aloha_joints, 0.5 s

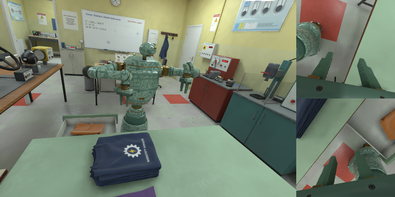R joints 102 55 -87 116 -127 112 65, 464 -243 995, 9 0 -100, -65 -76 -6, 38. L joints 104 61 -72 120 -130 134 101, 426 276 1080, 9 0 -100, 100 0 9, 54. Torso joints 290. Base. Camera 1325 -416 1459, -84 35 -41, 33 94 13
[1.817, 1.064, -1.256, 2.089, -2.277, 2.334, 1.757, 0.49, 1.779, 0.959, -1.516, 2.020, -2.216, 1.947, 1.135, 0.35, 0.290, 0.000, 0.000, 0.000]

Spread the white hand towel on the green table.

[1.817, 1.064, -1.256, 2.089, -2.277, 2.334, 1.757, 0.49, 1.779, 0.958, -1.516, 2.020, -2.216, 1.947, 1.135, 0.35, 0.290, 0.038, -0.004, 0.007]
